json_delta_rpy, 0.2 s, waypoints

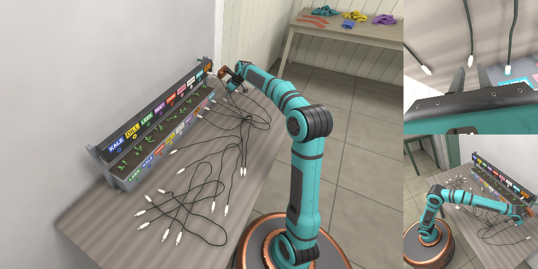R 847 -344 57, 38 7 -92, -18 98 0, 28. Camera 128 497 833, 53 -45 -72, -66 -75 -2

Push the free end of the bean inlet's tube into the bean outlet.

{"arm": {"position": {"x": 6.4, "y": 2.3, "z": -21.4}, "rotation": {"roll": 0.9, "pitch": -3.9, "yaw": 0.0}}}
